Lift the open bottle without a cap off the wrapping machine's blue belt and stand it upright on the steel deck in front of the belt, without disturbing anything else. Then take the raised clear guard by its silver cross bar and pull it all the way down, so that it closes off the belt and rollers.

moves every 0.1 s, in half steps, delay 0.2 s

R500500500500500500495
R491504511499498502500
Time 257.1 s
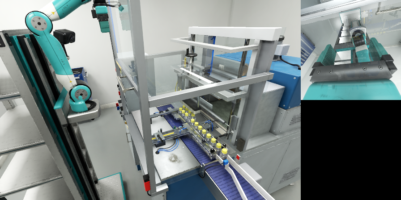C528 R440510471500600500532500405094e380496435

R481510528498492503484
R466520547496484505500
R453534560494476508489
R451548563494472508500
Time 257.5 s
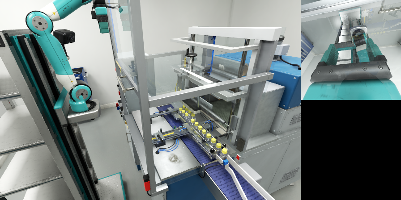C528 R436513476498600498537499407078e381496433

R457562561495470506489
R468576556499472504500
R478586554503478502488
R486576540503486500500
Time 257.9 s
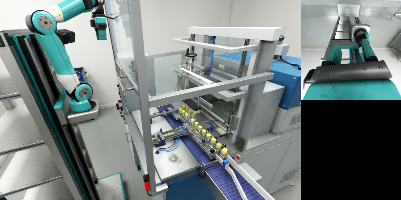C528 R427525489495600493556497417056e386495431

R493552522502492497500
R497532510501496498500
R497526508501496498500
R497528510
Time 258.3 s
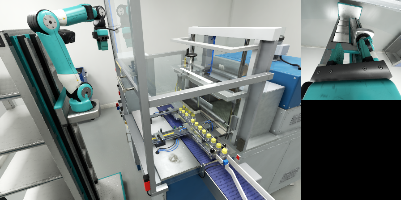C528 R425537495496600494561498421044e388495431

R496528505498496499500
R499528504497496498500
R498542503497496495489
R499572502493494489500
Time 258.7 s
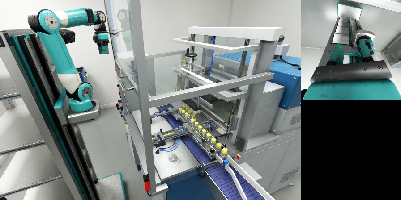C528 R425543496497600493564496423044e389495431

R503596490490494484500
R513602477486494479500
R523590462484494475500
R532574449481496472500
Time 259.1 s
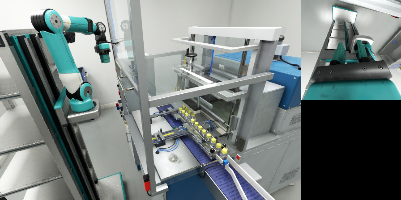C528 R426561494508599486566484426033e392495433

R532556449481498475500
R527534460486498482500
R517518475491498488500
R507504488497500495500
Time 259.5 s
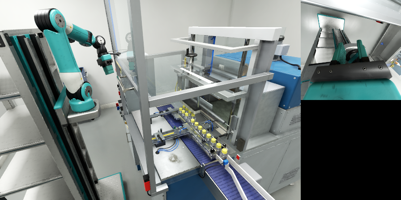C528 R432574484525593475563464431033e394494435

hold
R500500500
hold
hold
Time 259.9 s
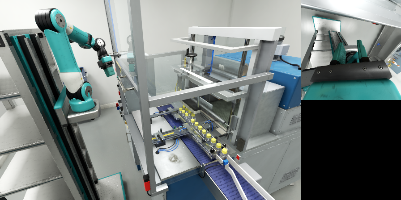C528 R433575483528592473562462432033e394494435

R500506500e500508500
R500516500e500516500
R500526500e500526500
R500532500e500534500
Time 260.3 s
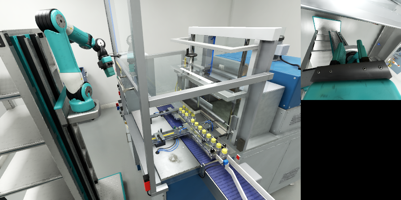C528 R433577483528592473562462432033e394496435

R500540500e500540500
R500546500e500542500
R500554500e500542503
R500550500e500542503
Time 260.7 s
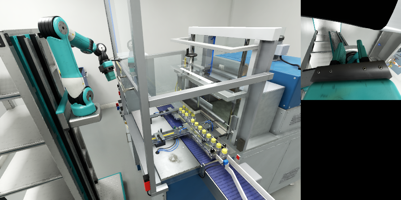C528 R433585483528592473562462432033e394504436

R500546500e500544500
R499540502e500542497
R499542502e500544500
R500544500e500544500
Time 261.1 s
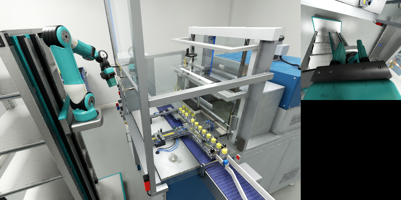C528 R433596483528592473562462432033e394513436

R500544500e500544500
R500542500e500544500
R500542500e500544500
R500542500e501544498
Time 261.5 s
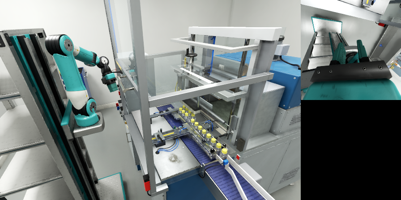C528 R433604483528592473562462432033e394522436

R500544500e500544500
R500542500e500544500
R500544500e500542500
R500542500e500542500
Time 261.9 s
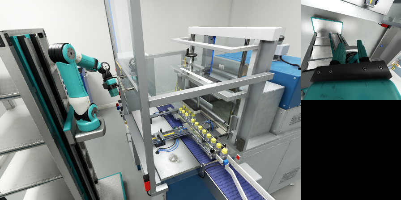C528 R433613483528592473562462432033e394531436

R500538500e501542498
R500540500e501542498
R499544502e500542500
R500544500e500542500
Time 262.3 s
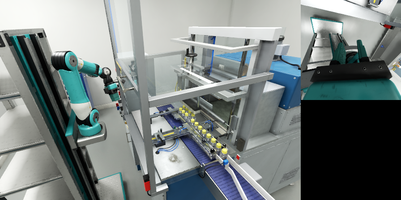C528 R433622483528592473562462432033e394540436

R500542500e500542500
R500542500e500542500
R500540500e501542498
R500540500e500542500
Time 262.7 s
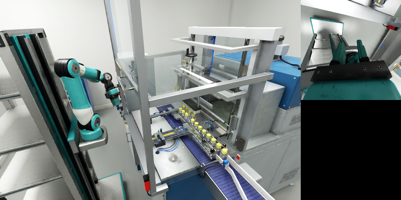C528 R433631483528592473562462432033e394549436

R500540500e501542498
R500542500e500542500
R500542500e500542500
R500538500e500542497
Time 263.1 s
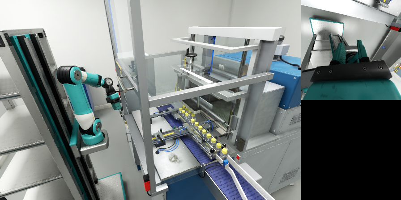C528 R433640483528592473562462432033e394558436

R500530500e499542494
R500522500e499534494
R500514500e500520497
hold
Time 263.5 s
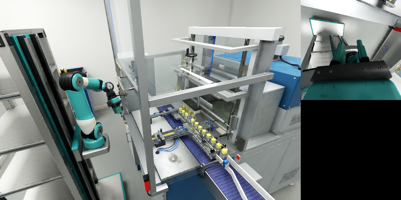C528 R433646483528592473562462432033e394566435

hold
R522504502502502491500
R549508503504502485500
R576512504507504478500
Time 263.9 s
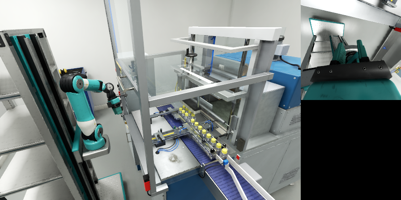C528 R435647483530592474561461431033e394567436

R597514505511506470500
R609514504510506467500
R613512502511506470500
R614510501511506473500
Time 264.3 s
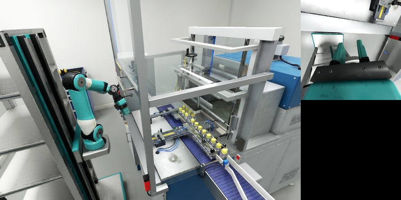C528 R453650484545587478551455427033e395566444

R611510501511506476500
R608510501513506480500
R608512501517506485500
R610512503520508488500
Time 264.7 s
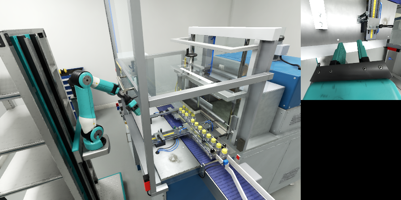C528 R476652484558580482539454421033e403567454

R609512504520508490500
R609512507522506492500
R609512507522506495500
R609512507524504496500
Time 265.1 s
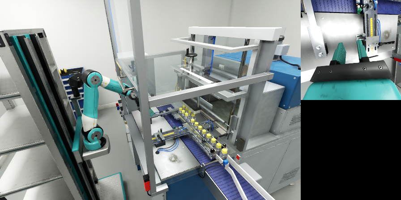C528 R499655485562578490532463413033e415570460

R606510507524504496500
R607508506524502496500
R610508505525500497500
R610508503525498497500
